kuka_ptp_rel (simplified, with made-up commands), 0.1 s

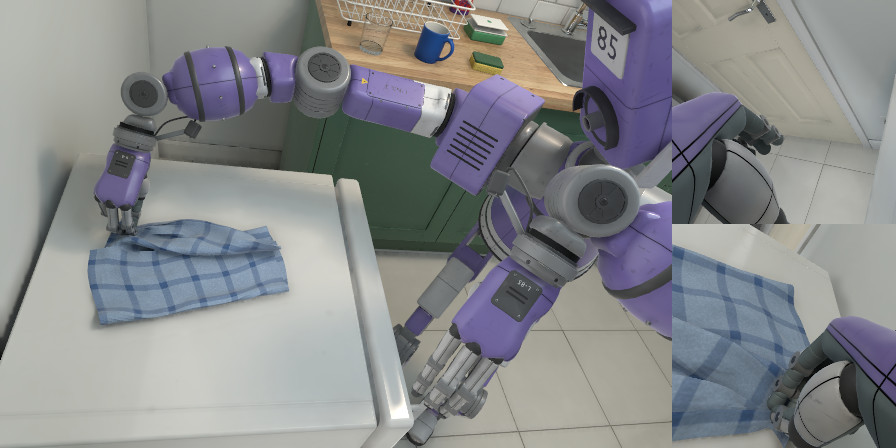R joints -48 117 59 34 149 -63 -71, 569 -567 864, 2 1 -100, 89 45 2, 0, tips 16 47 121, 22 55 124, 6 54 122, -10 43 56. L joints 143 17 -80 98 -106 96 -102, 531 -34 1069, 0 0 -100, -100 0 0, 96, tips 15 12 123, 21 -106 124, 4 -106 125, -13 -107 122. Torso joints 322. Camera 872 -67 1510, -64 -29 -71, -59 77 23

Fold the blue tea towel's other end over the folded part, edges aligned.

R: PTP_REL {A1 -0.05, A2 0.12, A3 0.03, A4 -0.15, A5 0.04, A6 -0.04, A7 0.00}
R: SET_index({index_x 0.0, index_y -1.4, index_z -0.8})
